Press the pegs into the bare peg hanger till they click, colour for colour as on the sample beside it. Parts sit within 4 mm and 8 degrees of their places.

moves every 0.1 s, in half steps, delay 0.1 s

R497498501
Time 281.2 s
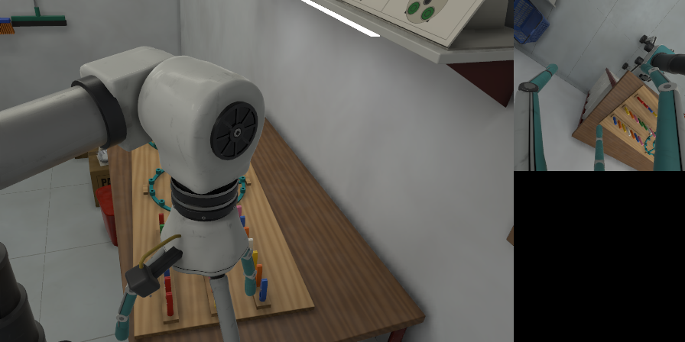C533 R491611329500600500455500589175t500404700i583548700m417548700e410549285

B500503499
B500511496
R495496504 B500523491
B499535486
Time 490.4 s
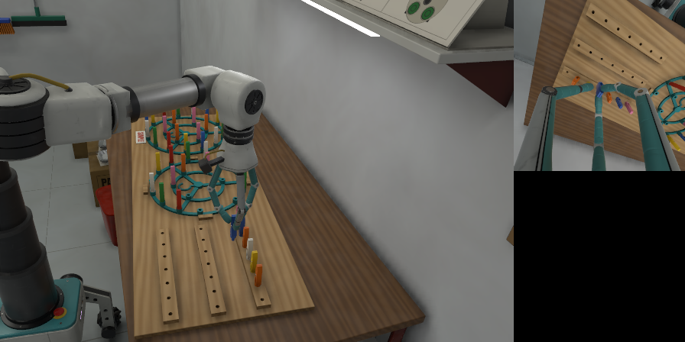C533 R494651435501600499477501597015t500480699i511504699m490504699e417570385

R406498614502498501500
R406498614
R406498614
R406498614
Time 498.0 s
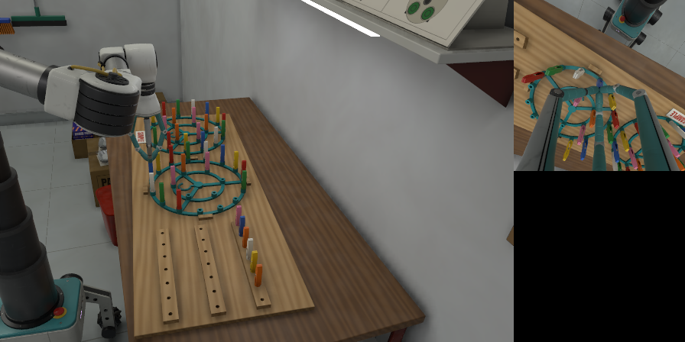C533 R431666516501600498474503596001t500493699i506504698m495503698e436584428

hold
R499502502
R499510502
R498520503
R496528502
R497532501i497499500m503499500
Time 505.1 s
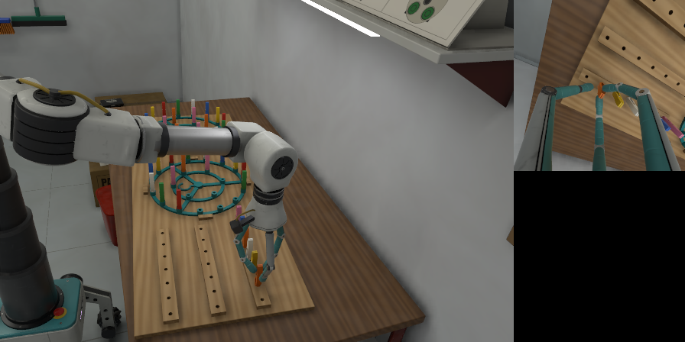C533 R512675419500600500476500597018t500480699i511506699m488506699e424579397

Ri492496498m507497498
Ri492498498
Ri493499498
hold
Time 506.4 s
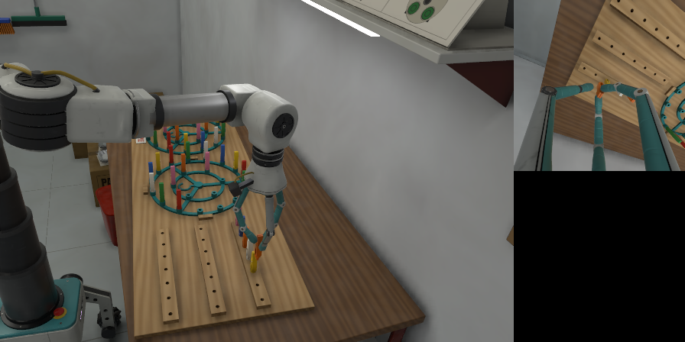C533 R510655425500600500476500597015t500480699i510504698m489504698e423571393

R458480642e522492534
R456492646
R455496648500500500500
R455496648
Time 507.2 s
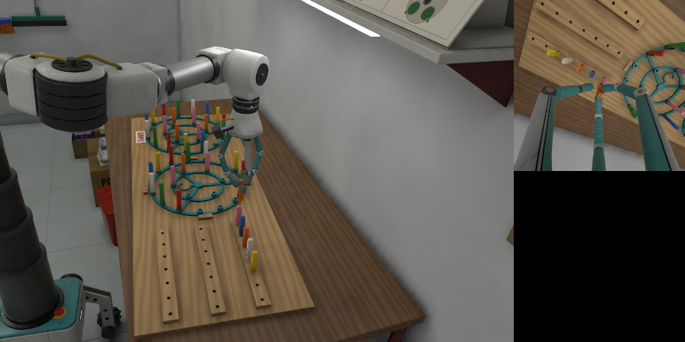C533 R498651471500600499476501597015t500480699i510504698m489504698e430570406

R455498648
R455498648
R455498648
R457498644e522504601
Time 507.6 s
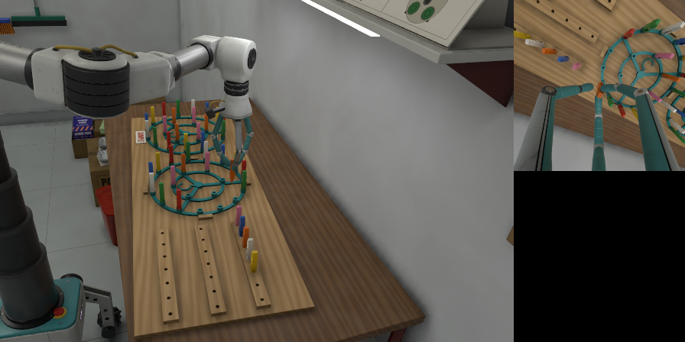C533 R492651495500600500476500597015t500480699i510504698m489504698e435570420

R462498628
R467498608
R474498580
R479500560501498498500
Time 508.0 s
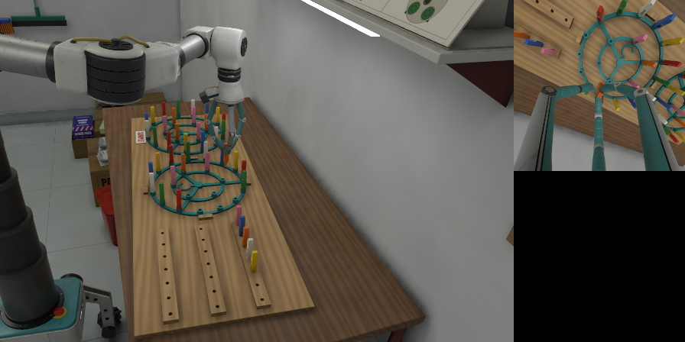C533 R486651515500600499476501597015t500480699i510504698m489504698e439571435

R486500540
R490502524
R494500515
R496500507
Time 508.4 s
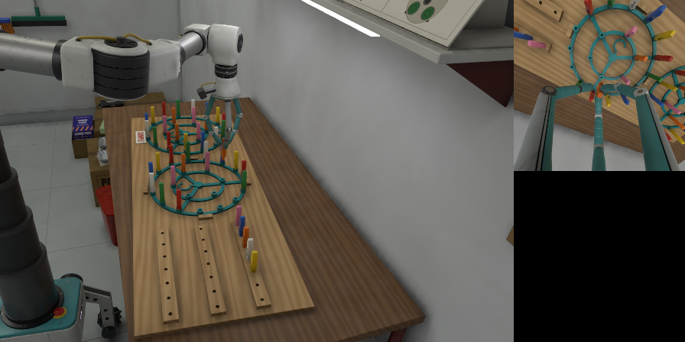C533 R485652521501600500475500597015t500480699i510504698m489504698e439572441

hold
hold
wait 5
R495526504498504499500
R494556506496508495500
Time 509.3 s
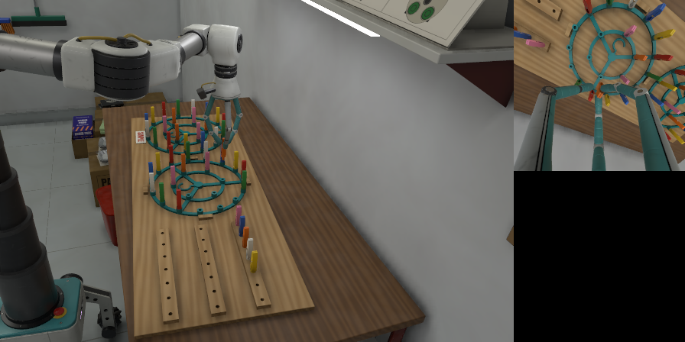C533 R484652522501600500475500597015t500480699i510504698m489504698e439572441

R491580507e497538517
R494586506e495540513
R495570504
R497554501
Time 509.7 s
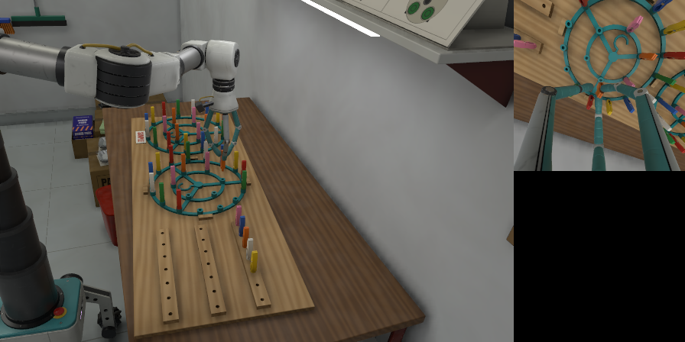C533 R484664522502600498478502598015t500480699i510504698m489504698e439577443

R497536501
R497530501
R497522501
R497516501
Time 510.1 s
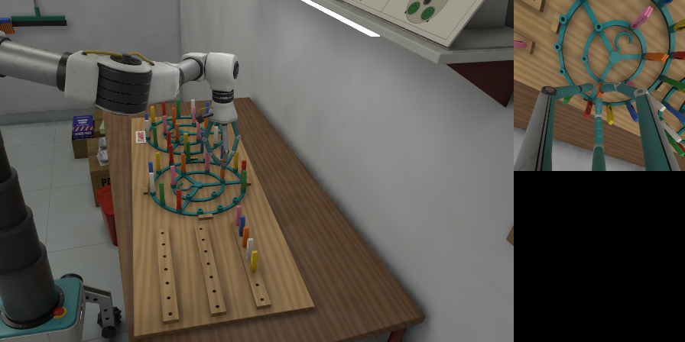C533 R484671522502600498478502598015t500480699i510504698m489504698e438581444

hold
hold
hold
hold
hold
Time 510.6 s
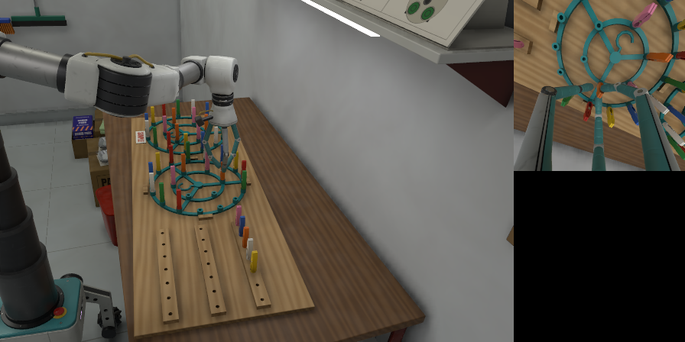C533 R484673522503600498478502598015t500480699i510504698m489504698e438582444

hold
hold
R497500501
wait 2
Ri497500499m503499499
Ri500500501m501500500
Rt500499500i501501500m499501500
Rt500498500i501501500m499501500
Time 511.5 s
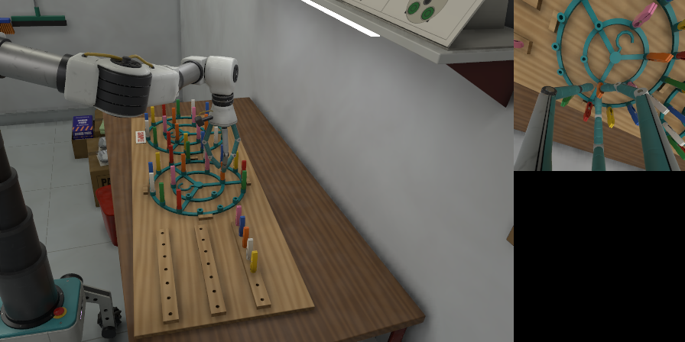C533 R484673522503600498478502598016t500480699i511504699m488504699e438582444

Rt500497500i502501499m498502500
R499494502t500499500i501501500m499501500
R499484502t500502500i502501500m499501500
R498472503i505504501m496503500
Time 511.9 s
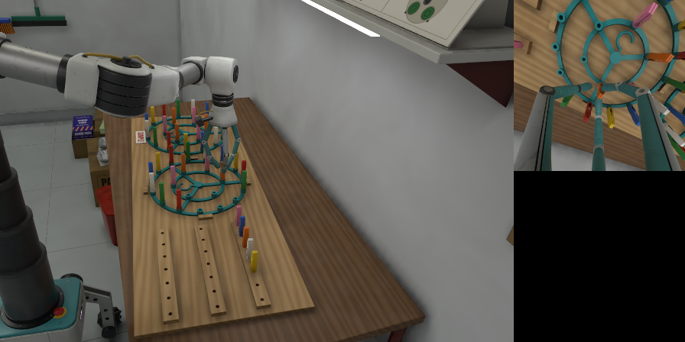C533 R484673522503600498478502598021t500477699i512505698m487506699e438582444

R497464505i505504501m496504501
R497462505i504504501
R497470505
hold
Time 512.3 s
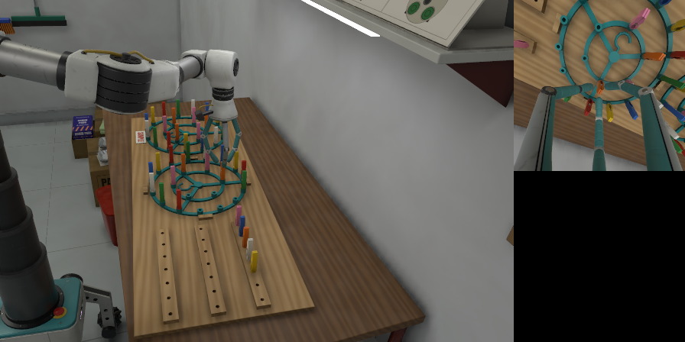C533 R484668522503600498478502598027t500480699i517509699m483509699e438580444

hold
Rm500501500
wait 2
Rt500503501i494497500m505497500
hold
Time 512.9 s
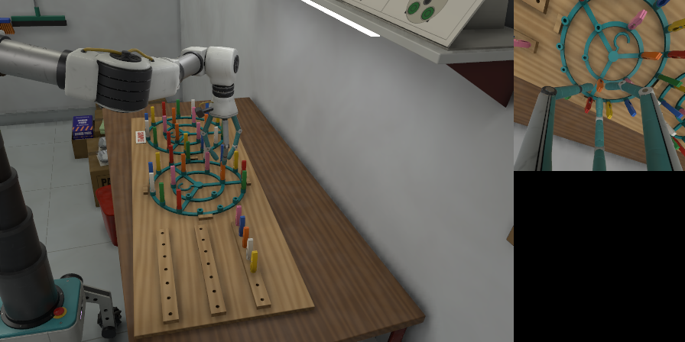C533 R484667523503600498478502598027t500480699i518510699m483510700e438579444

Rt500504501i494497500m506497500
Rt500506500i494497499m506496499
Rt500506500i493496499m506496499
Rt500507499i493496499m506496499
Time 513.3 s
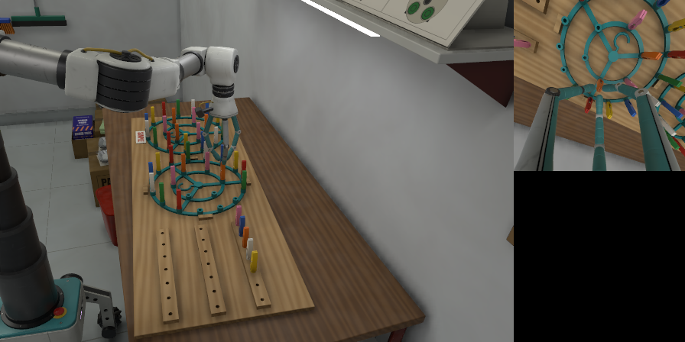C533 R484667523503600498478502598013t500485700i511506699m490506699e438579444

Rt500507499i495497499m506497499
Rt500507498m504498499
Rt500504499
Rt500503499
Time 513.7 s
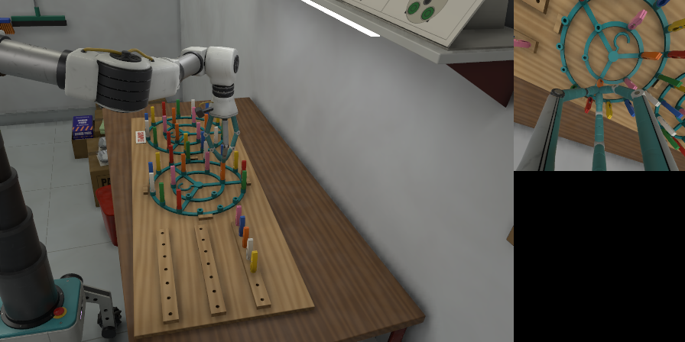C533 R484667523503600498478502598000t500493699i505503699m495503699e438579444

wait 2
R499502502
R499508502
R498518503
R496526502
R497532501m504498499
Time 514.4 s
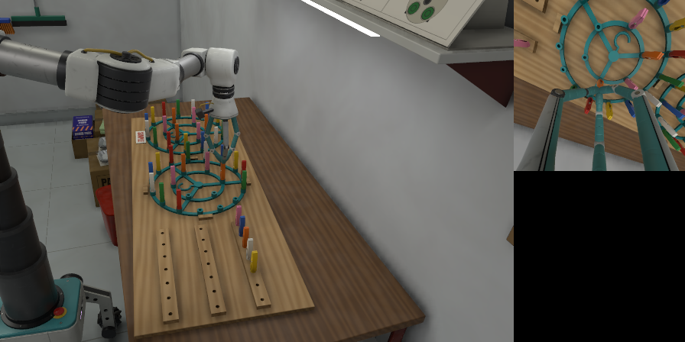C533 R484668523503600498478502598000t500493699i505503698m495503698e438580445

R497540498
R497540498m503500500
hold
hold
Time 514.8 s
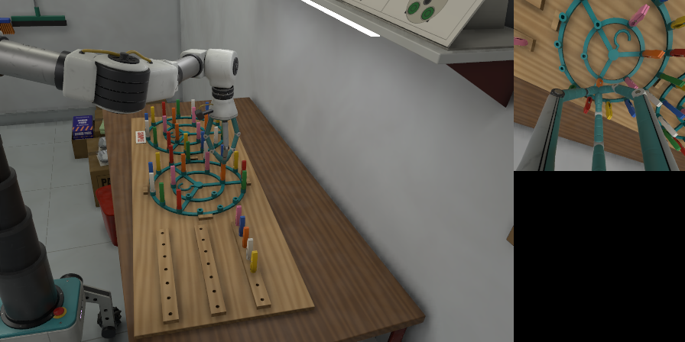C533 R484668523504600499478502598000t500492699i505501696m495501697e438581445

Rt500507499
hold
hold
R495508497t500502499m502500501e502494497
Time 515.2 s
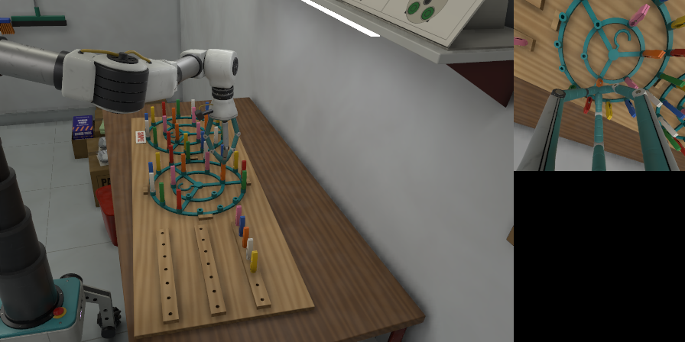C533 R484668523504600499478502598000t500493700i505501696m495501697e438581445

R497482494t500500499i499500500m501500500
R503466471t500499500i501500500m500499500
R512458444t500499500m499500499
R519460412t500492500i508504501m493504501
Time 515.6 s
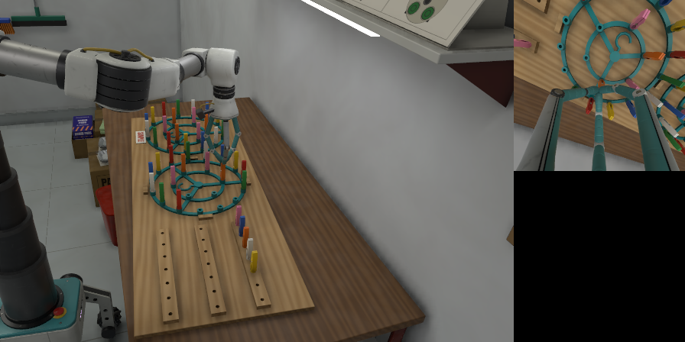C533 R485666521502600498478502598001t500492700i506502697m494502697e438579444

R526476385t500487500i512508502m488508502
R533488369t500489500m490507502e488488402
R536496363t500495500i505504501e484488405
R537496362501500503500
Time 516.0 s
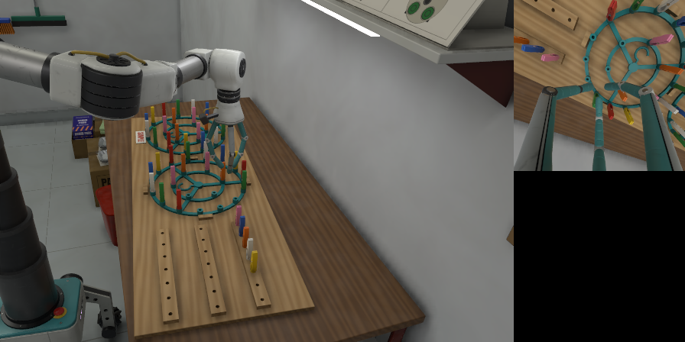C533 R490663503503600498478502598026t500480700i517509699m483509699e437576430

R534496362501498503500i500501501
R537498362
R535498361
R535498361e472494428
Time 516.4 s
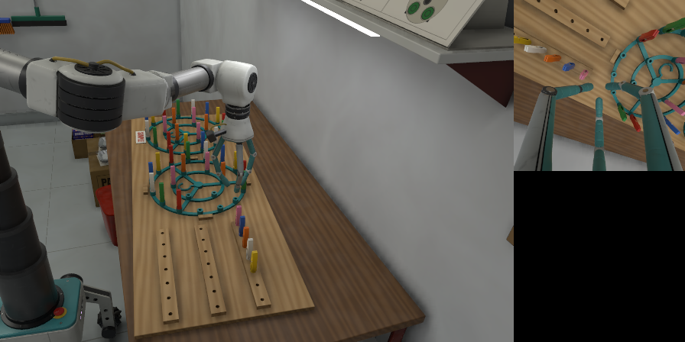C533 R496663481501600499478501597028t500480700i518510700m483510699e434575415

R535496361e475492436
R537496362500498500500e473490440
R537496362
R537498362
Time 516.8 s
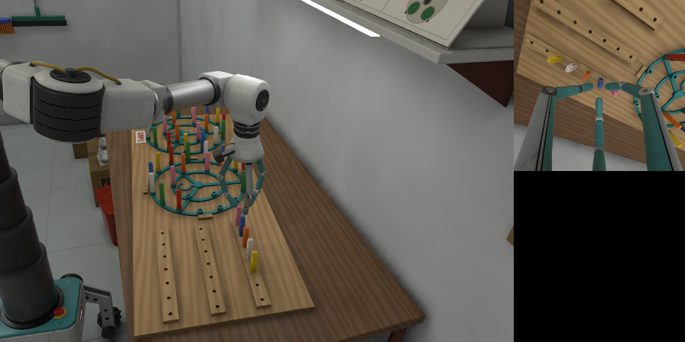C533 R502663458501600499477501597027t500480700i518510700m483510699e429574404

R535500365
R530506381499500502500
R523512402
R515518430
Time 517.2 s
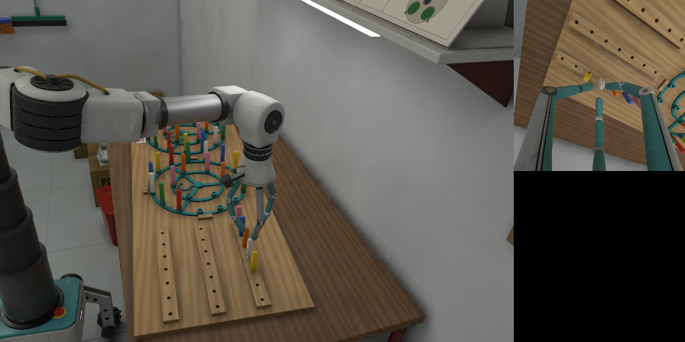C533 R507664437500600500476501597027t500480700i518510700m483510699e425574397

R510522455500498500500
R505520475
R502516489e501504505
R499510497
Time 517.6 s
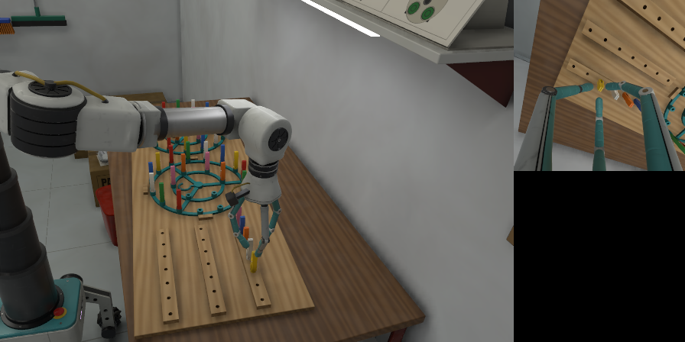C533 R509667429500600500476500597027t500480700i518510700m483510699e424576396

hold
hold
hold
hold
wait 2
